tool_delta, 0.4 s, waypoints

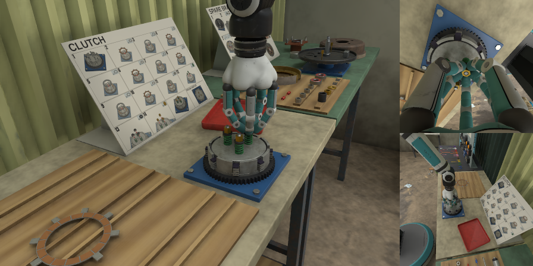R 86 297 608, 0 100 0, 52 0 -85, 12, tips 0 -15 146, 14 -5 147, 6 13 148, -9 11 147, -13 -4 147. Camera 398, -3 45 89, 100 6 0

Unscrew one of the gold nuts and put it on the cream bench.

R502500500500500548506t500497500i503499500m502503500r499503500l497498499
